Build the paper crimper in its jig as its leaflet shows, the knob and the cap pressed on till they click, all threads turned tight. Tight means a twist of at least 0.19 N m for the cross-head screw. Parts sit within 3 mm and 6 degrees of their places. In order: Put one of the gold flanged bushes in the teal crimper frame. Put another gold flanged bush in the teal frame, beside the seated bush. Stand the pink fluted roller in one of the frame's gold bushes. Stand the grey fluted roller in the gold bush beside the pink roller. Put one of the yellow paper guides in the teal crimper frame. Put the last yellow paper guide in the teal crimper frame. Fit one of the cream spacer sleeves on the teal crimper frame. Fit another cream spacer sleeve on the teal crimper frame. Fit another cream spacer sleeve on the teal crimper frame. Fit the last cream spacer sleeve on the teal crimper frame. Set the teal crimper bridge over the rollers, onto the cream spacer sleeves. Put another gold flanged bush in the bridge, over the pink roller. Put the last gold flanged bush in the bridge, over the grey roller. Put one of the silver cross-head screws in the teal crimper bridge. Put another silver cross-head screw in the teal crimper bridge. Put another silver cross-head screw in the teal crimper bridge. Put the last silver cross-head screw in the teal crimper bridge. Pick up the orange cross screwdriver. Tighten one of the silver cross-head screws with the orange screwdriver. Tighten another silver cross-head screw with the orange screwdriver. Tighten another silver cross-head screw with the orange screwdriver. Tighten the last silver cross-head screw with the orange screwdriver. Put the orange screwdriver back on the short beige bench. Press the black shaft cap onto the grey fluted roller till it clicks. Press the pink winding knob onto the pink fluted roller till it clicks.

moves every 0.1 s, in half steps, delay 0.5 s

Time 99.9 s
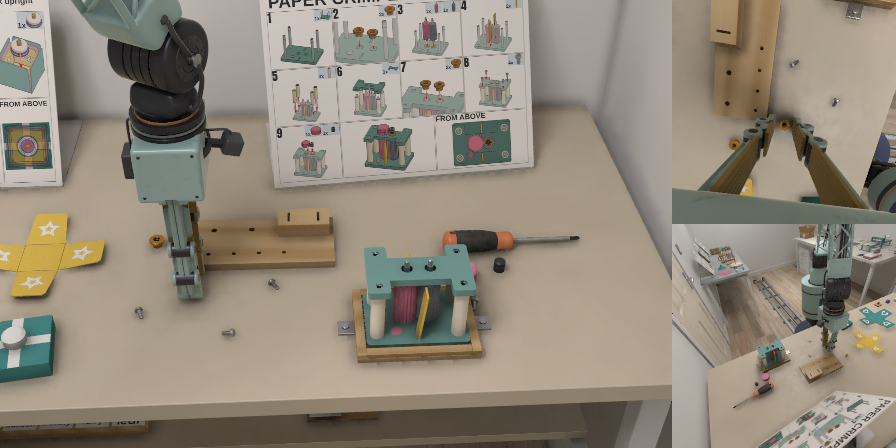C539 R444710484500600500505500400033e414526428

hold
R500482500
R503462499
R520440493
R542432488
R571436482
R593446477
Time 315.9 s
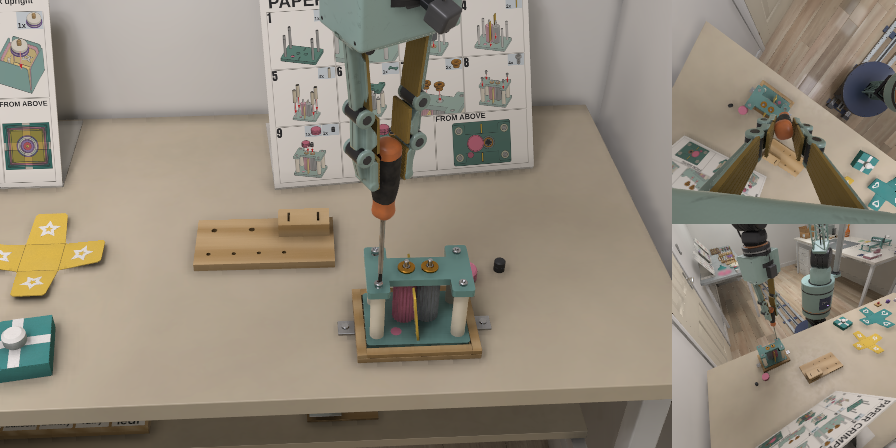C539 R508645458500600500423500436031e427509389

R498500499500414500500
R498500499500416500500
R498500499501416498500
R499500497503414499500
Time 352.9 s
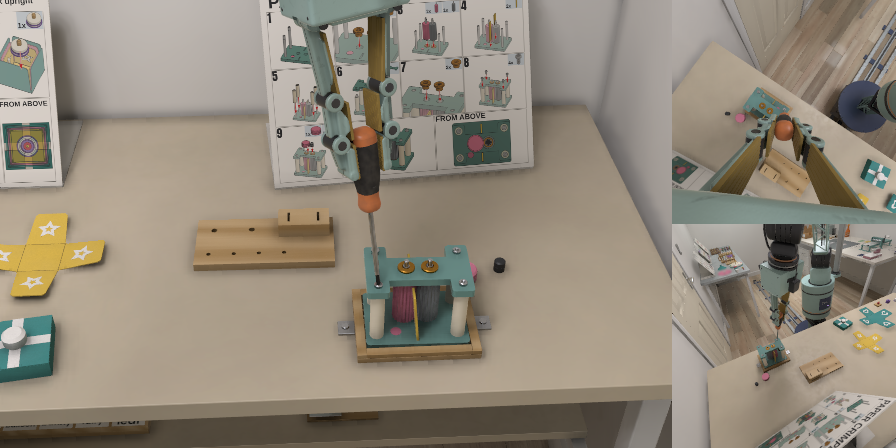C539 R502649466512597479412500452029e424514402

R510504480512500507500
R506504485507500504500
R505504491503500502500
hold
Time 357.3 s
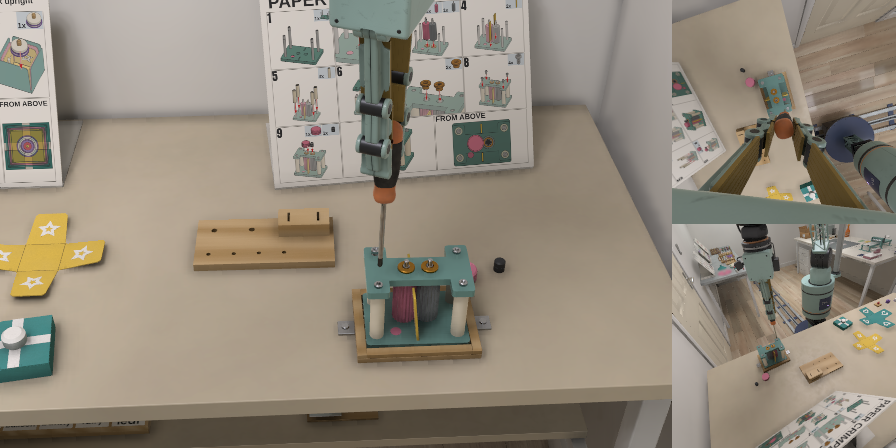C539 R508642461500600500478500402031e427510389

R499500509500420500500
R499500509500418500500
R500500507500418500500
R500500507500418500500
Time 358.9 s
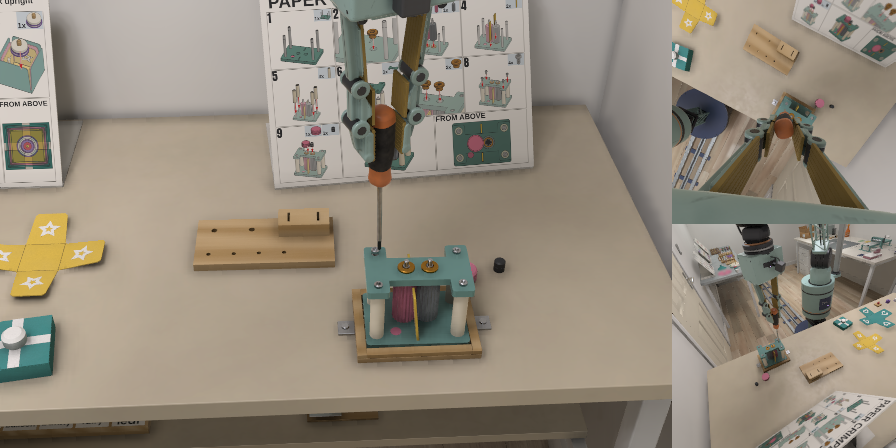C539 R508642467499600500584500553031e428512393

R501498510500420500500
R500500507500420500500
R499504506500420500500
R499504506500424500500
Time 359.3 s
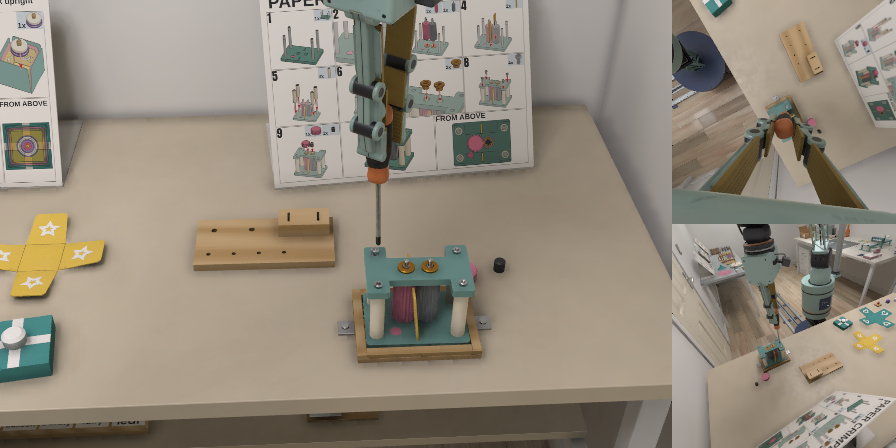C539 R508642469500600500540500592031e428512394

R500508507500446500500
R500512504500470500500
hold
hold
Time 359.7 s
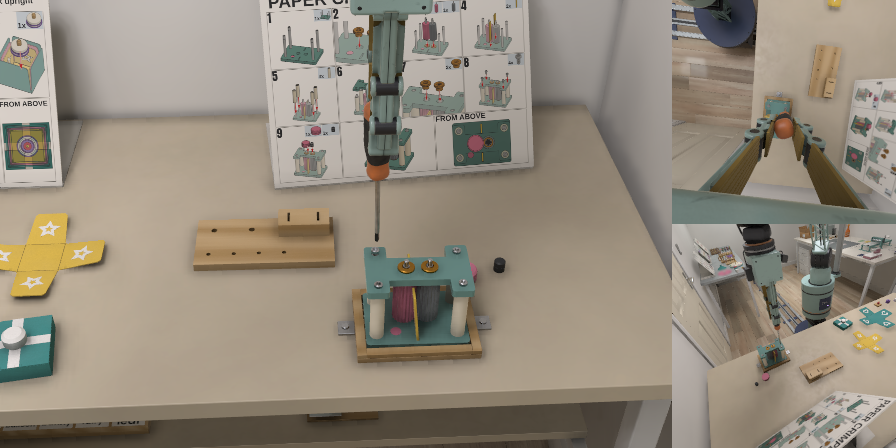C539 R508642471500600500483500599031e429513396

hold
hold
R500506500500498500500
R500512500
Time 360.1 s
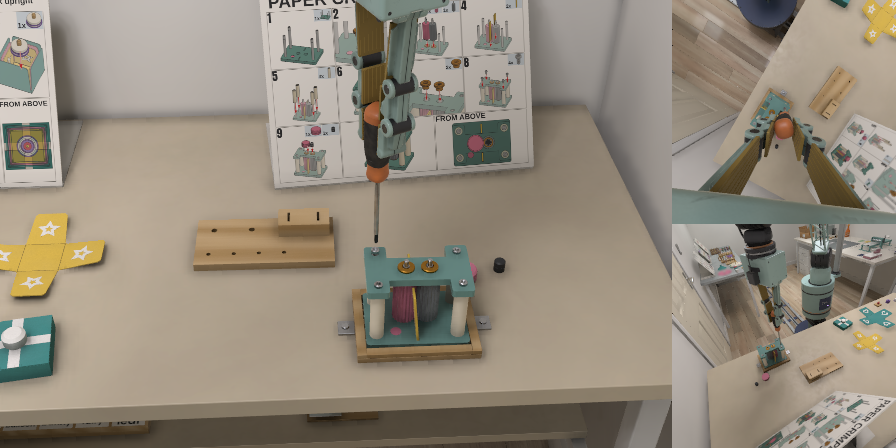C539 R508644472500600500451500587031e429514397

R500514500
R500512500
hold
R500506500
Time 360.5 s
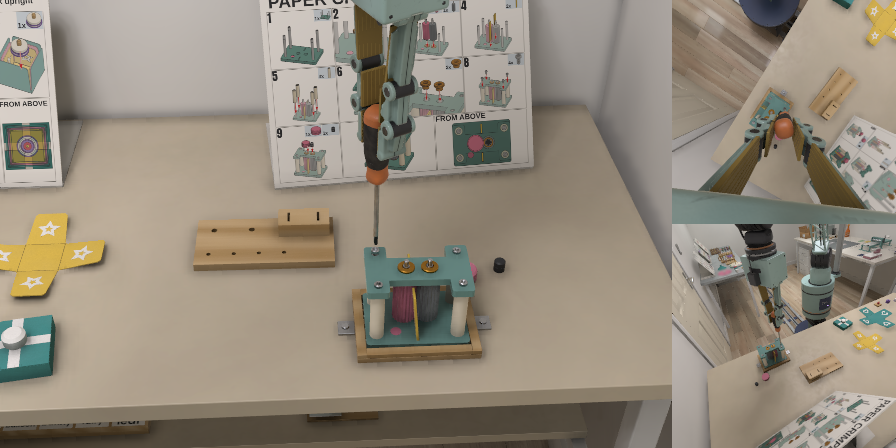C539 R508644472500600500451500587031e429514397

hold
hold
R498506499500534500500
R499506497500568500500
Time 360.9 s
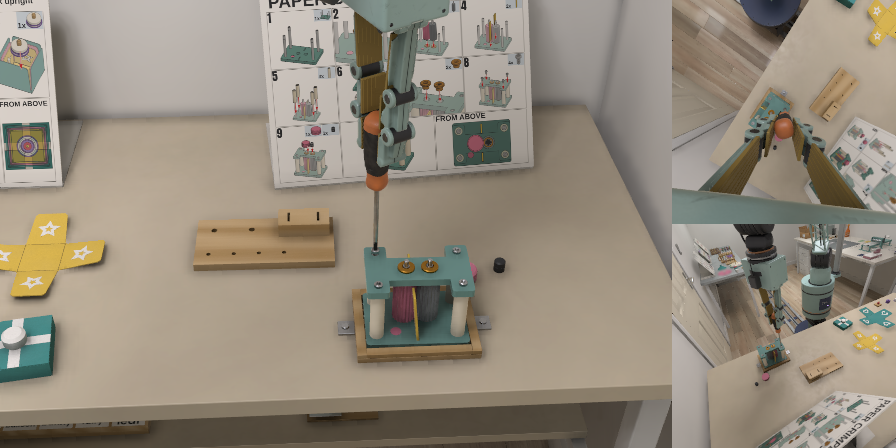C539 R508646472500600500450500587031e430514397

R499508497500586500500
R498508499500586500500
R498508499500586500500
R497508501500586500500
R497508501500586500500
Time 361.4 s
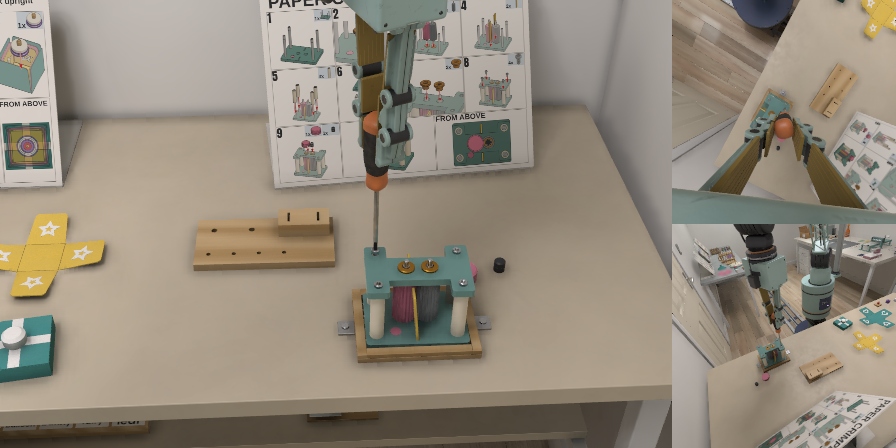C539 R508646471500600500471500596031e430514397

R497508501500586500500
R497506501500586500500
R497506501502586501500
R499506502502586501500
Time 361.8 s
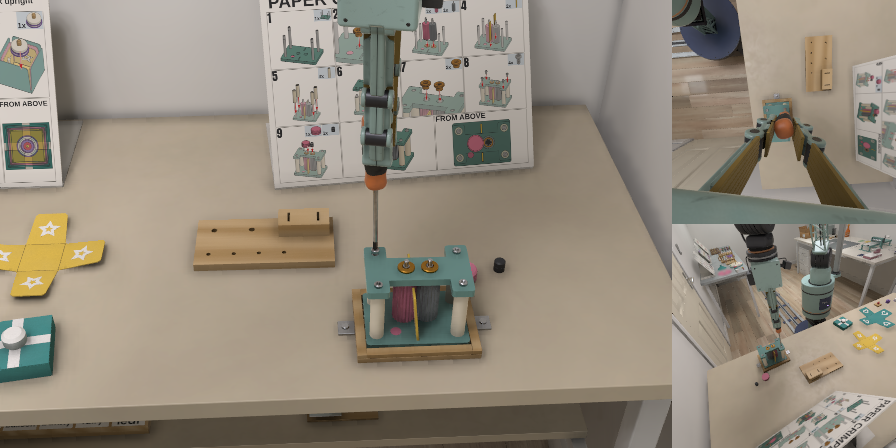C539 R507646471500600500531500595031e429514396

R496506502500586500500
R498506503500586500500
R498506503499586502500
R499506502502586501500
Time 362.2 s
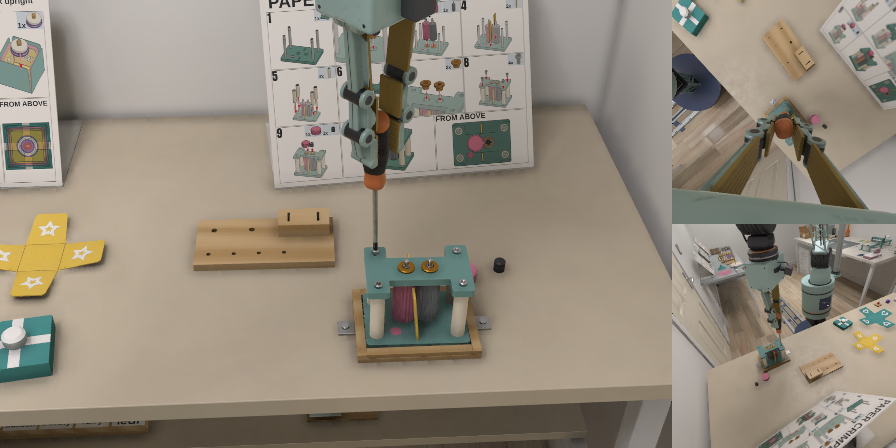C539 R507647471500600500580500560031e429514396

R499506502502586501500
R499506502502588501500
R501506503501586503500
R501506503501586503500
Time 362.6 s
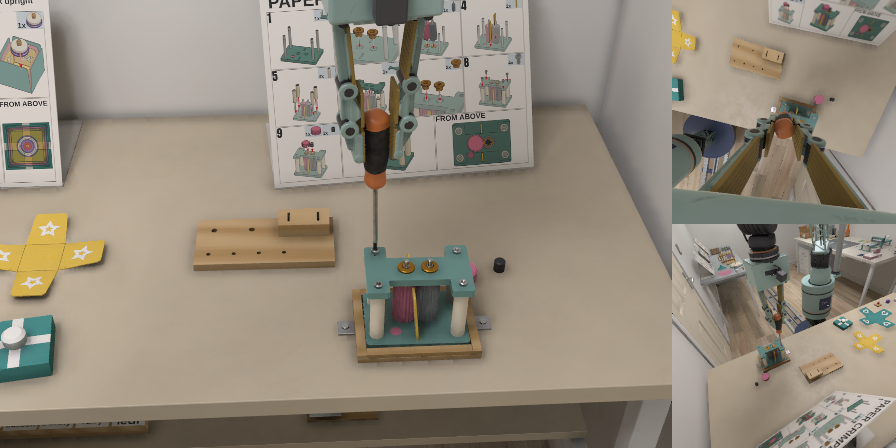C539 R506647472501600500600499502031e429514397

R501506503502586501500
R501506503502586501500
R502506504502586501500
R502506504502588501500
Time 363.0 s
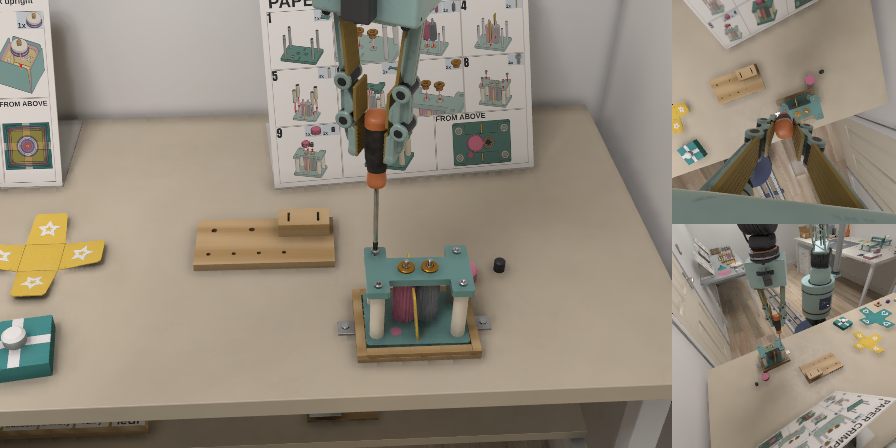C539 R506647472501600500583499444031e429514397

R502506504502586501500
R502506501503586499500
R502506501503586499500
R502506501503586499500
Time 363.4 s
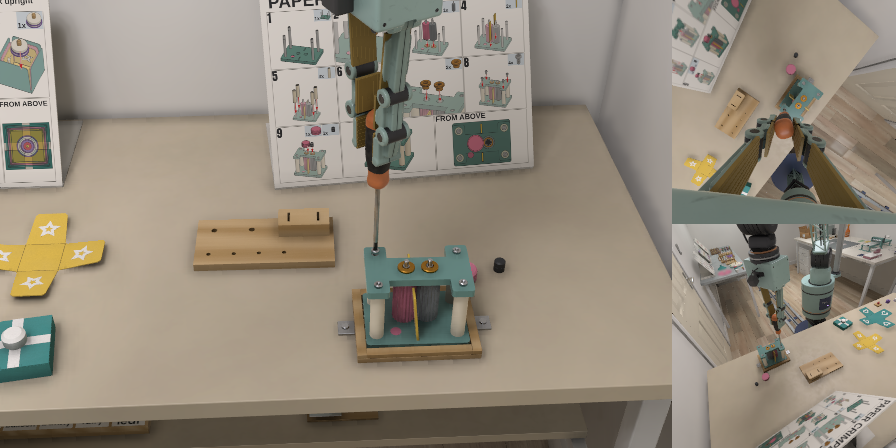C539 R506647473500600499536499407031e429514398

R504506500503586499500
R504506500503586499500
R504506500503586499500
R503506499503586499500
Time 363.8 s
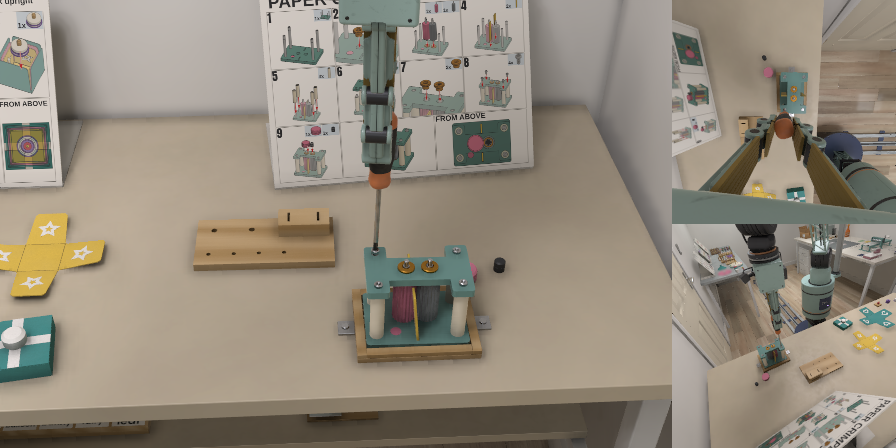C539 R507647473500600499475499403031e430515398

R503506499501586498500
R501506498501588498500
R503506499501588498500
R502506497501586498500
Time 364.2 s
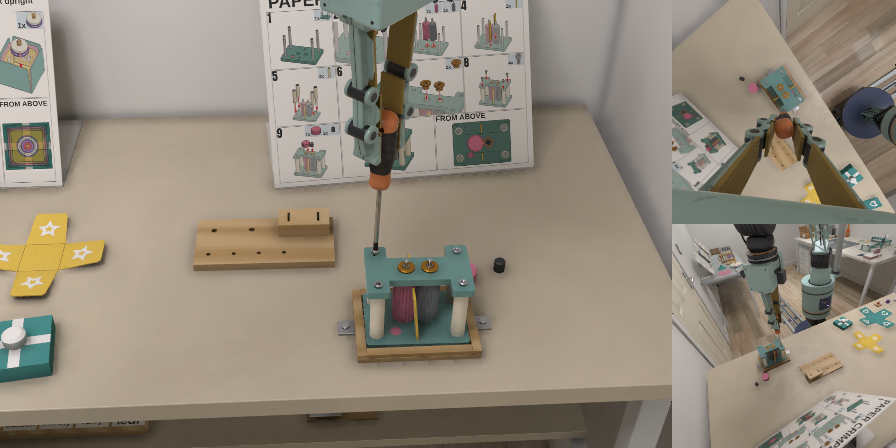C539 R507647473500600499424499435031e430515398

R502506497501586498500
R501506498501586498500
R501506498501576498500
R501506498500546500500
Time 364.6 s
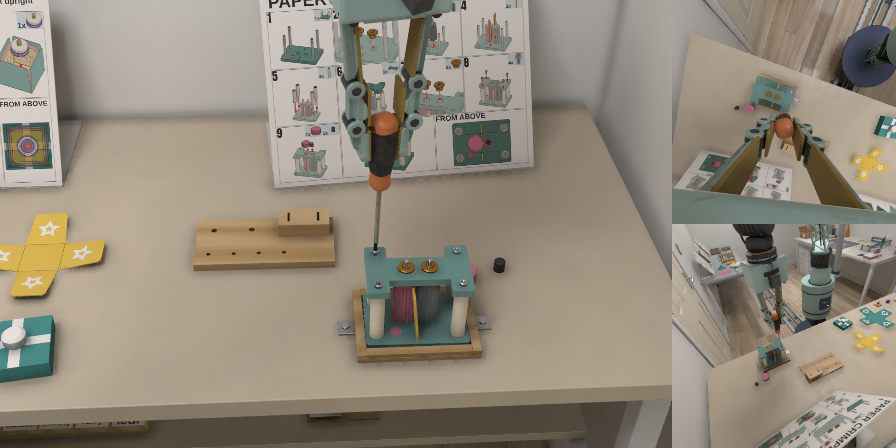C539 R508647473500600499400500491031e430515398

hold
R500506500
hold
R500504500
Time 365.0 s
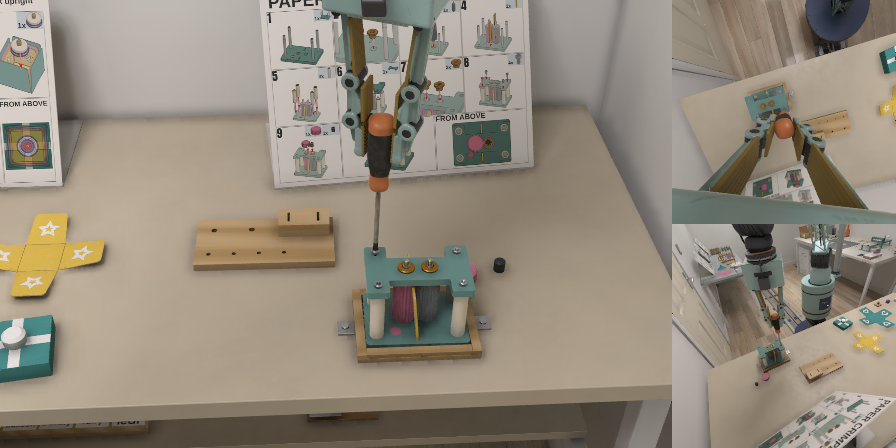C539 R508647472500600500412500548031e430515397

R500498500
R500492500500488500500
R499492502501458498500
R499494502500430500500
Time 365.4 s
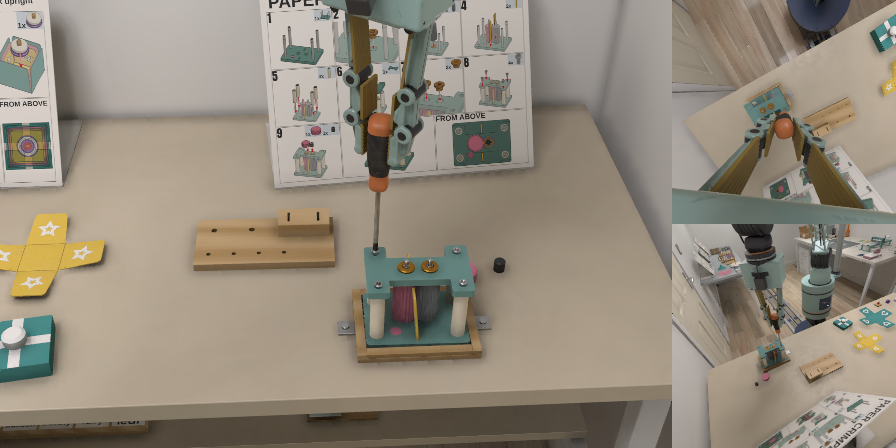C539 R508647472500600500416500554031e430515397

R499500502500418500500
R501500503500416500500
R498500503500416500500
R498500503500414500500
